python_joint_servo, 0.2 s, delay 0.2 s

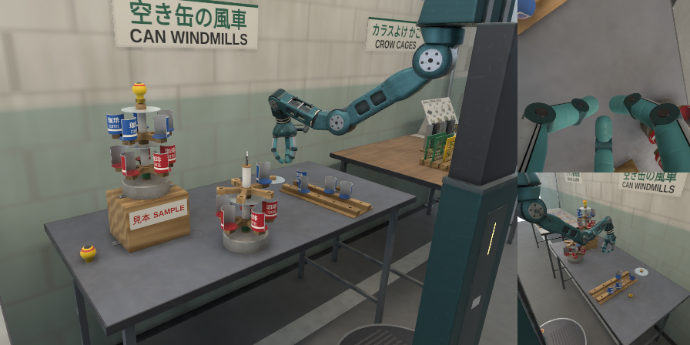R joints -19 46 63 -28 -105 -119, 559 145 206, -26 11 -96, -57 79 24, 14, tips 0 -15 152, 14 8 152, -13 8 152. Torso joints 716. Base. Camera -562 1093 643, 77 -56 -32, -58 -81 2
arm.servo_j([-0.340, 0.794, 1.094, -0.492, -1.834, -2.072])
arm.gripper.move(0.014)
arm.move_thumb(0.000, -0.015, 0.152)
arm.move_index(0.014, 0.008, 0.152)
arm.move_middle(-0.013, 0.008, 0.152)
torso.move(0.716)
base.move(0.000, 0.000, 0.000)

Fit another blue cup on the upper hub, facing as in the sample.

arm.servo_j([-0.130, 0.763, 0.947, -0.512, -1.659, -1.752])
arm.gripper.move(0.015)
